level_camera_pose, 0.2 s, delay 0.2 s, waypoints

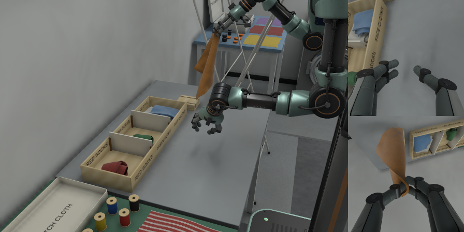R 191 425 1502, -70 72 6, -35 -27 -90, 0, tips 0 -7 145, 12 6 146, -12 7 146. L 109 693 1109, -17 85 50, 91 33 -26, 30, tips 0 24 146, 12 -23 147, -12 -23 147. Base. Camera 800, -1 50 87, 100 1 0
R548606625430572506465473410000t500500500i500500500m500500500 L527673527483585550591533474030t500500500i500500500m500500500 B500500500

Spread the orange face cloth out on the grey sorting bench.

R547606626431572506465474410000t500505498i500497499m500496497 L527673527482584551591534475029t500499500 B501500500
